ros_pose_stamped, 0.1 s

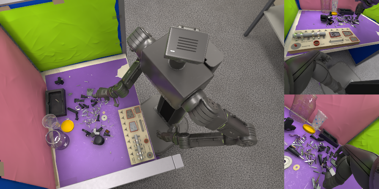R 324 -255 62, 16 -14 -98, 69 -69 22, 31, tips 13 10 91, 13 70 91, 5 37 62, -8 34 55, -18 33 50. L 120 127 41, -48 -49 -73, -88 30 38, 81, tips 13 10 103, 18 -89 104, 3 -90 105, -11 -90 102, -24 -88 86. Base. Camera 457 249 1385, -25 -26 -93, -79 61 4
right_pose: {position: {x: 0.3244, y: -0.2555, z: 0.0618}, orientation: {x: 0.917, y: 0.384, z: 0.049, w: 0.097}}
right_gripper: {position: 0.0309}
right_thumb: {thumb_x: 0.0128, thumb_y: 0.0096, thumb_z: 0.0908}
right_index: {index_x: 0.0127, index_y: 0.0696, index_z: 0.0913}
right_middle: {middle_x: 0.0052, middle_y: 0.0365, middle_z: 0.0622}
right_ring: {ring_x: -0.0080, ring_y: 0.0336, ring_z: 0.0554}
right_little: {little_x: -0.0179, little_y: 0.0326, little_z: 0.0504}
left_pose: {position: {x: 0.1196, y: 0.1270, z: 0.0413}, orientation: {x: 0.590, y: -0.718, z: 0.039, w: 0.368}}
left_gripper: {position: 0.0806}
left_thumb: {thumb_x: 0.0127, thumb_y: 0.0104, thumb_z: 0.1033}
left_index: {index_x: 0.0177, index_y: -0.0890, index_z: 0.1043}
left_middle: {middle_x: 0.0033, middle_y: -0.0895, middle_z: 0.1052}
left_ring: {ring_x: -0.0105, ring_y: -0.0901, ring_z: 0.1021}
left_little: {little_x: -0.0237, little_y: -0.0879, little_z: 0.0857}
base: {forward: 0.0000, left: 0.0000, turn_left: 0.000}

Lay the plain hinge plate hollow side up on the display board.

right_pose: {position: {x: 0.3376, y: -0.3235, z: 0.0525}, orientation: {x: 0.925, y: 0.375, z: 0.014, w: 0.062}}
right_gripper: {position: 0.0314}
right_thumb: {thumb_x: 0.0127, thumb_y: 0.0093, thumb_z: 0.0904}
right_index: {index_x: 0.0128, index_y: 0.0698, index_z: 0.0913}
right_middle: {middle_x: 0.0052, middle_y: 0.0365, middle_z: 0.0623}
right_ring: {ring_x: -0.0080, ring_y: 0.0335, ring_z: 0.0549}
right_little: {little_x: -0.0177, little_y: 0.0327, little_z: 0.0505}
left_pose: {position: {x: 0.1195, y: 0.1272, z: 0.0413}, orientation: {x: 0.590, y: -0.718, z: 0.039, w: 0.368}}
base: {forward: -0.0001, left: -0.0001, turn_left: 0.000}
